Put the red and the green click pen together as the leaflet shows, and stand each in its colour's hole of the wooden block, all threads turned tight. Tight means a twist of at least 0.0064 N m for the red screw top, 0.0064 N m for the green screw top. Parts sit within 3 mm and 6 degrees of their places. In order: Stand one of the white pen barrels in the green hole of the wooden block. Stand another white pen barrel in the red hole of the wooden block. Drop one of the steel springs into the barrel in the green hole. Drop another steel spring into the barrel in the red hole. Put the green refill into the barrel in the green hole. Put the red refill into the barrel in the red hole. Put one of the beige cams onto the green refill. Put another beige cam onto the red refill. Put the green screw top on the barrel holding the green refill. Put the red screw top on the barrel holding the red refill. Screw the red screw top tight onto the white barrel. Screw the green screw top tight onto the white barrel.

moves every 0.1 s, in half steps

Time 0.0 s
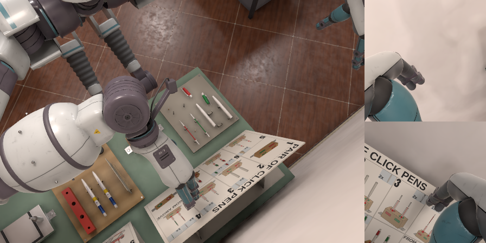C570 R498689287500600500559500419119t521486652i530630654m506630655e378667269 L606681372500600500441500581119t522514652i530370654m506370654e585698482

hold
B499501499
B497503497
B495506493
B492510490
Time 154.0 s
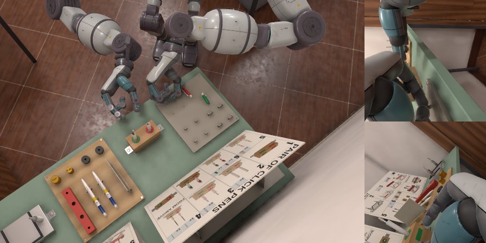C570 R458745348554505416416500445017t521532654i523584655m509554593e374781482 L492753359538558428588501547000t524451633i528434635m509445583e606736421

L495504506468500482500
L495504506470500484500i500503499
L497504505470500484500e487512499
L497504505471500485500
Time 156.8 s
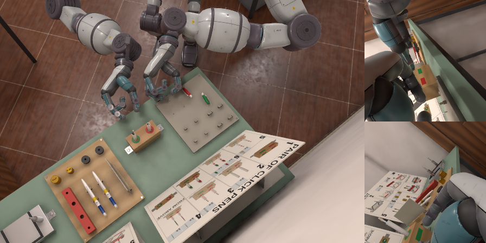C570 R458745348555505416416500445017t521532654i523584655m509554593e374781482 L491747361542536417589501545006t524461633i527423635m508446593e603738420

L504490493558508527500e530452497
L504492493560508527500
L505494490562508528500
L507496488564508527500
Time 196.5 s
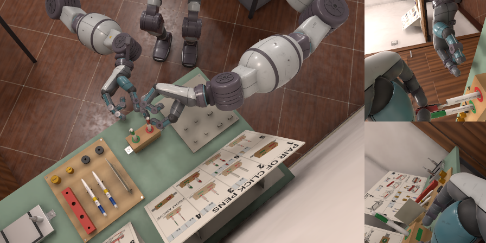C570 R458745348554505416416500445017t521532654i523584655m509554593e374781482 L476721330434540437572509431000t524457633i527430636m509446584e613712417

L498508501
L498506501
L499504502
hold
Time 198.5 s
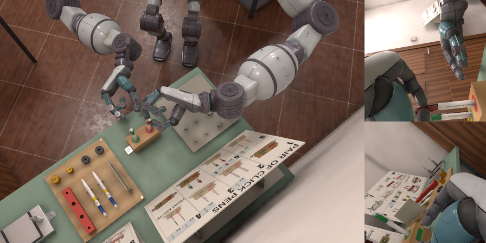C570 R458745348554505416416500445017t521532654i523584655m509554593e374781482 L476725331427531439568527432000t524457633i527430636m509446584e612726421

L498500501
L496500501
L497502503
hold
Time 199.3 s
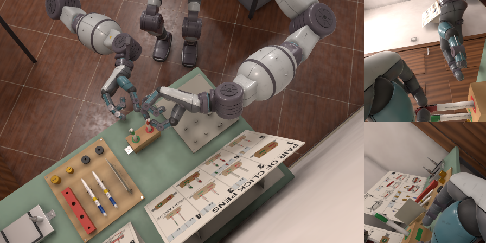C570 R458746348554505416416500445017t521532654i523584655m509554593e374781482 L476725331427531439568527432000t524457633i527430637m509446584e612728421

hold
hold
hold
hold
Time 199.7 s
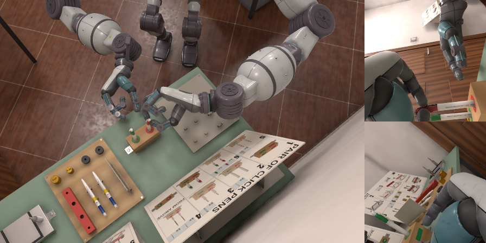C570 R458745348554505416416500445017t521532654i523584655m509554593e374781482 L476725331427531439568527432000t524457633i527430637m509446584e611729421

hold
hold
L499500502
hold
L500502500
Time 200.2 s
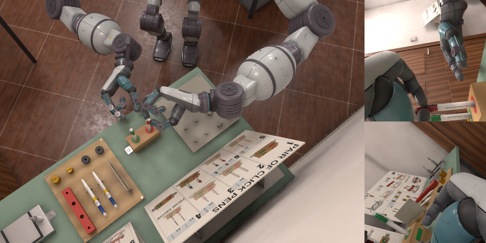C570 R458745348554505416416500445017t521532654i523584655m509554593e374781482 L476725331427531439568527432000t524457633i527430637m509446584e611729421

hold
hold
L502500499
hold
hold
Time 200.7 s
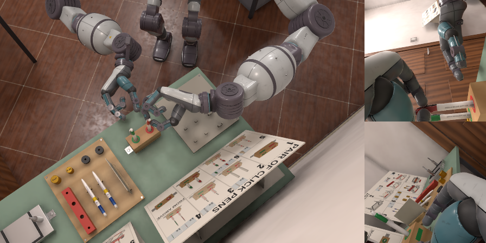C570 R458745348554505416416500445017t521532654i523584655m509554593e374781482 L476726331427531439568527432000t524457633i527430637m509446584e611730422

hold
hold
L500502500499500498500
L500502500498500494500
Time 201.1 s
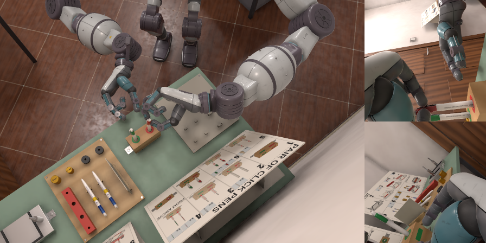C570 R458745348554505416416500445017t521532654i523584655m509554593e374781482 L476726331427532439568526432000t524457633i527430637m509446584e611729421

L500500500496500493500
L498500501496500493500
L496500501495500489500
L496502501494500485500
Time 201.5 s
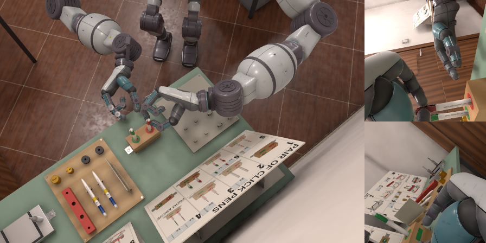C570 R458745348554505416416500445017t521532654i523584655m509554593e374781482 L476726331430535438570518431000t524457633i527430637m509446584e612726420

L495502504493500483500
L496500501494500487500
L498500501
L500502500499500498500
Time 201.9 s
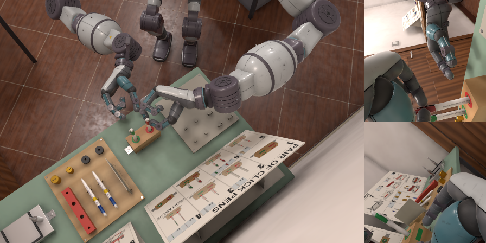C570 R458745348554505416416500445017t521532654i523584655m509554593e374781482 L475727331432538437571510430000t524457633i527430637m509446584e612722419

hold
L500500500
hold
Lt501499501i500501500m500500502
Lt502505507i498489511m499502512
Lt501526519i498467519m498492542
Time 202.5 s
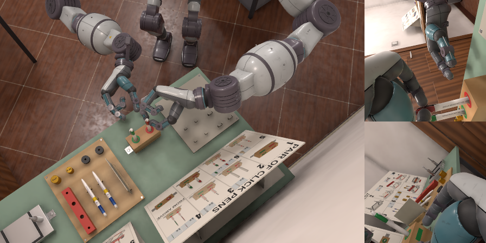C570 R458745348554505416416500445017t521532654i523584655m509554593e374781482 L476727331433538437571510430000t525458635i527429639m509447587e612722419

Lt498545519i502450516m499450565
Lt497545512i507454506m500432557
Lt497532501i506475499m499436528
Lt498516498i506492499m503464505
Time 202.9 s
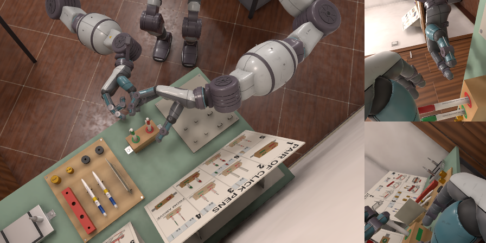C570 R458745348554505416416500445017t521532654i523584655m509554593e374781482 L476727331433538436571510430105t523506654i531375655m507386655e612722419

Lt498507498i503495499m502483499
Li502497500
Li501497499
Rt500502500i500499500 L500496500505498494500t500497501i500506501m500505500e503478495
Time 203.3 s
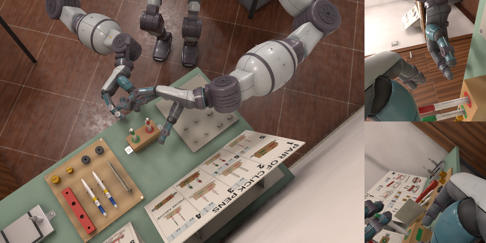C570 R458745348554505416416500445017t521532654i523584655m509554593e374781482 L476727331433538437571510430119t521513652i533372654m509370654e612722419

Rt500507499i500494499m500500498 L498490501511494487500t500493501i500508500m500510500
Rt500503500i500499500m500500499 L498478501521490477500t500490501i500509499m500512500
Rt500505499i500496499 L499470502534486465500t500489500m500511500e478430467
Rt500499500i500501500m500500501 L500462500542480459500t500490500i500505499m500511500e458430456
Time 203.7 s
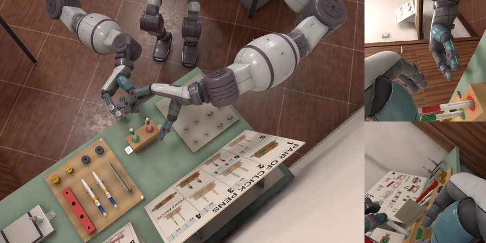C570 R458745348554505416416500446011t522536653i523581654m509554592e374781482 L476723331445557440577508437100t521503653i533384655m509382654e610709414

L497462497549476455500t500489500i500507500m500511500e441416448
L498460494558470454500t500489500i500510500m500511500e428400446
L496458495564458457500t500488500i500511500m500511500e422398452
L496462495563442465500t500489500i500511500m500511500e434410467
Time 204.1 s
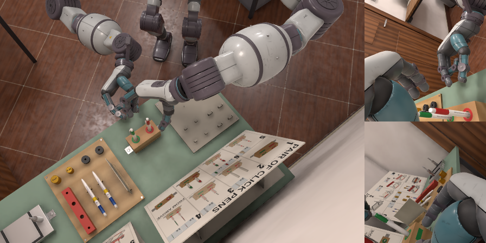C570 R458745348554505416416500446012t521535653i523581654m509554593e374781482 L477717332480591463591504460075t521490653i533394654m509396655e596690404

L496470495552426479500t500490500i500511500m500511500e460428482
L498482494537416490500t500490500i500511500m500511500e494444502
L499492498520416498500t500491500i500511500m500512500e516452512
L498496501507420502500t500491500i500511500m500512500
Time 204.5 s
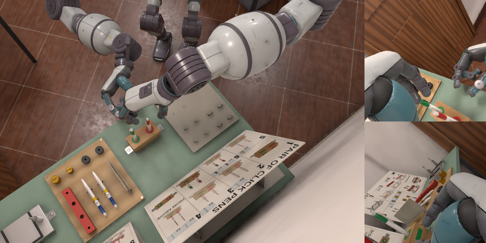C570 R458746348554505416416500445012t521535653i523581654m509554593e374781482 L477713331503599489598499518049t521478653i533407654m509410655e592677403

L496500501501422502500t500491500i500511500m500507500
L496500501501424502500t500490500i500506500m500505500
L496500501501424502500t500491500i500505500m500503500
L496502501501422502500t500496500i500503500
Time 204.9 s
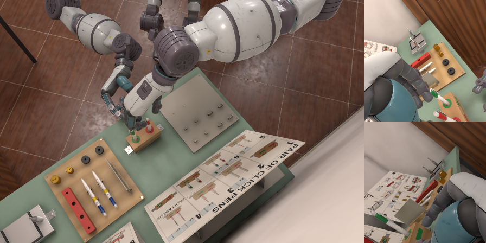C570 R458745348554505416416500445012t521535653i523581654m509554593e374781482 L477712332508600494572498570029t521467653i533417654m509418655e593669404

L496500499499420502500t500500499i501500500
L496502499499414502500t500497499i500502500m500503499
L496500501499406502500t500501500i500499500m500501500
L496502501498402501500t500497500i500502500m500502500e422474476
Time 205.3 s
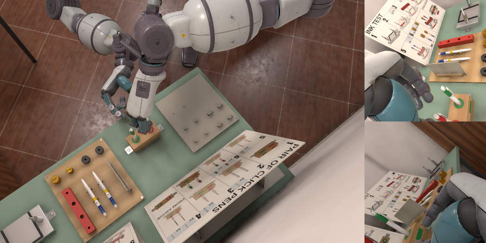C570 R458745348554505416416500446012t521535653i523581654m509554593e374781482 L477712331506600500514499599024t521465653i534419655m509421654e584664401

L496502499500402500500t500496499i500503499m500502499e410472476
L496500499500402500500t501495499m500502499
R500500500 L496502501498402501500t500501500i500500501m500498500e401478481
R510494493505498503500 L497506503498402499500i500498501e397442496
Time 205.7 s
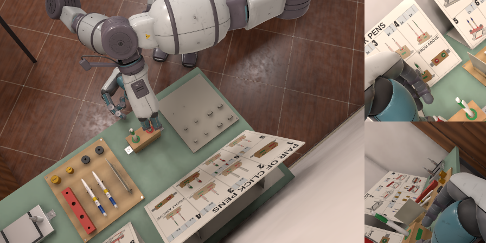C570 R458746348554505416416500446012t521535653i523581654m509554593e374781482 L476712331502600503443498582019t522461652i534421654m509422654e566659397

R523484485510494507500 L497502503499402498500t500503501e386414510
R535474477515492510500 L497498503499402498500t500501501e386422516
R542470471520490513500 L499498502498402499500e396464507
R543476469518490512500 L498504501498404499500e412504496
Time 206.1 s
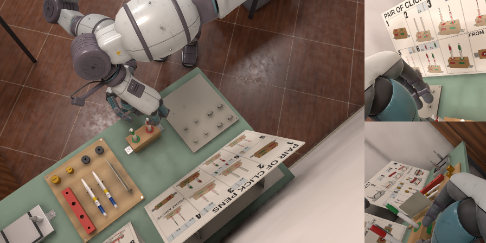C570 R465741344558517420419500441012t521535653i523581654m509554593e375775470 L476712332499600501402499521025t521464653i534419655m509420654e544645399

R539486468513492509500 L498510499499406498500e413506500
R529494471508496506500 L496526501499422498500e425506501
R520498476 L494542502500442500500e451520495
R519502478 L499546502502462499500e473526493
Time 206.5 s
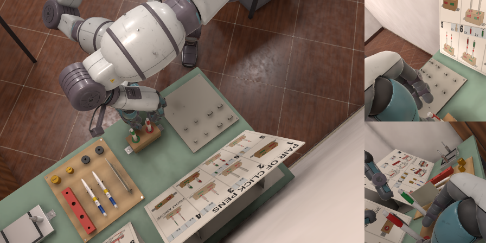C570 R472740337560525424421501439012t521535653i523581654m509554593e378771461 L476717331499600499407499463024t521464653i534419655m509420654e530647399

R517502479 L500540500502476499500e485528492
R511500487 L500524500e494514495
L500510500
L498498501500500500500
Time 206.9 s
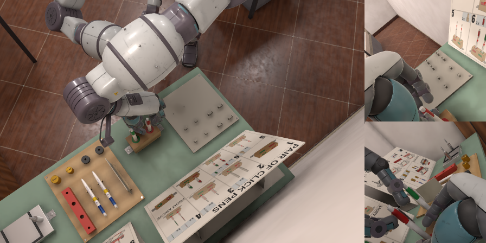C570 R475740334560525424421501438012t521535653i523581654m509554593e381770459 L476722331500600500412500453024t521464653i534419655m509420654e528650398

L499500502
L500502500
hold
hold
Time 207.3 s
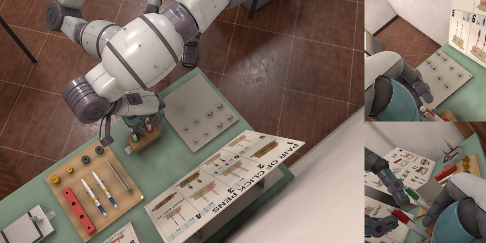C570 R474740334560525424421501438012t521535653i523581654m509554593e381770459 L476722331500600500412500453024t521464653i534419655m509420654e527651398

Rt500502500i500499500 Lt500497500i500504500m500502500
Rt500505500i500497500 Lt500494500i500506500m500504500
Lm500504500
Rt500504500i500497500 Lt500495500i500506500m500504500
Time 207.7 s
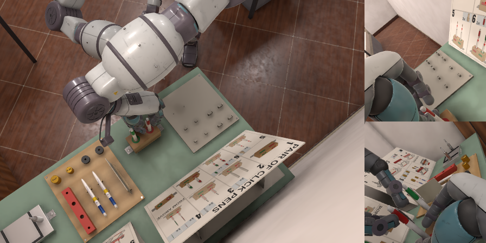C570 R474740334560525424421501438008t522539653i523579654m509554593e381770459 L476722331500600500412500453016t521460653i534424655m509423654e527651398

Rt500504500i501497500 Lt500495500i500506500m500504500
Rt500504500i501497500 Lt500495500i500506500m500504500
Ri500497500 Lt500495500i500506500m500505501
Rt500501500i500497500 Lt500495500i500506500m500505501
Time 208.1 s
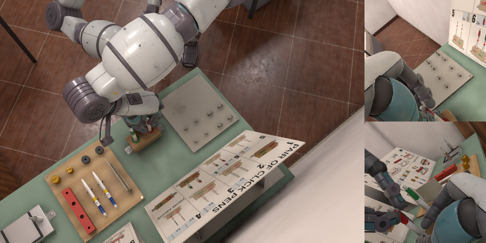C570 R474740334560525424421501438002t522542653i524576654m509554593e381770459 L476722331500600500412500453005t522455654i534431655m509427655e527651398

Rt500499500i500497501 Lt500500499m500505500
Ri500497501 Lt500498499i500502499m500502499
Ri501496500 Lt500494498i499503499m500502498
Ri501493500 Lt500490497m500502498
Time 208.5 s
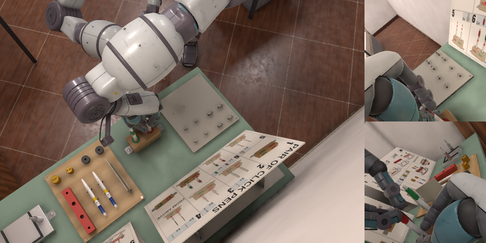C570 R474740334560525424421501438001t522542653i524572655m509554593e381770459 L476722331500600500412500453002t522455653i534434655m509430655e527651398

Ri501493500 Li499502499
Rt500501500i500498500 Lt500493498i499503498m500504498
Rt500505499i500496498m500500499
Rt500508498i501494497m500499496
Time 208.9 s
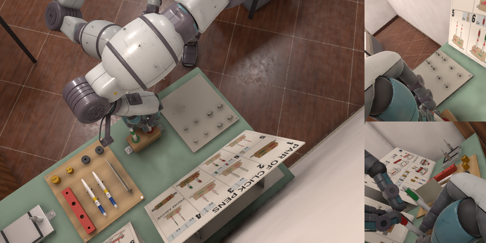C570 R474740334560525424421501439000t522541654i525568656m509554593e381770459 L476722331500600500412500453000t522452653i534435654m509429654e527651398

Ri501496497 L501500502501516502500
Rm500500496 L501500502501556502500
Ri501496497m500500496 L501500504500590500500e546452514
Rm500500496 L501500504500602500500
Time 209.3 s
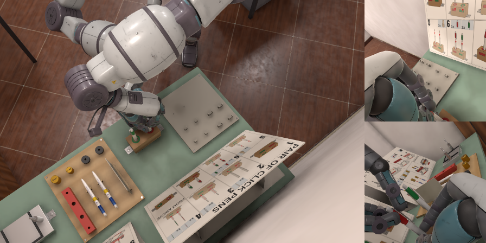C570 R475740334560525424421501438000t521543653i525570655m509554588e381771459 L476723332499600500401499489000t521453653i533435654m509430654e533645399

Rt501505499i501493498m500500496 L503500503500604500500e578452519
L505502503498606501500e598472514
Rm500500496 L503502503499606502500e618504506
L505500503501604502500e632532502
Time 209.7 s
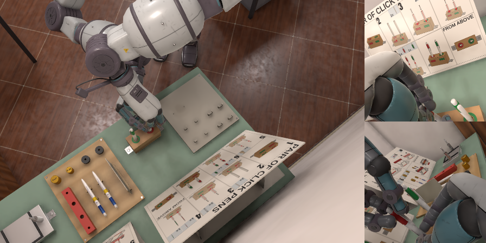C570 R474740334560525424421501438000t522543653i525569655m509554583e381771459 L475723332500600501422500563000t521453653i533435654m509430654e552640402

L504502501501604502500
Rt501506498m500501498 L504502501499604504500
L505502503499602504500e619528524
L506502500501598504500
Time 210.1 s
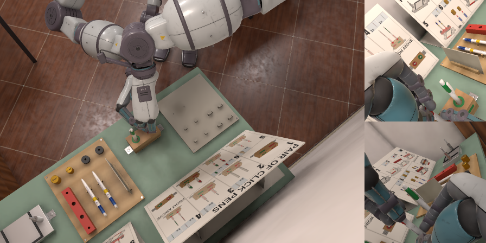C570 R474740334560525424421501438000t522543653i525570655m509555580e381770459 L476723333501600501489499599000t521453653i533435654m509430654e577647404

L504502499501592504500e587536521
L504502499501582504500
L504502499501574504500
L503502497501570504500e541546505
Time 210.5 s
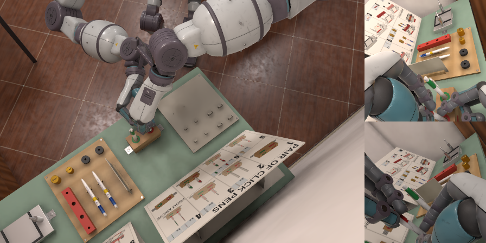C570 R474740334560525424421501438000t522543653i524570655m509555580e381771459 L477723333502600500550499587000t521453653i533435654m509430654e591655407

L503502497501568504500
L501502498501568504500e513536496
L503502497503566503500
L501502498502568501500
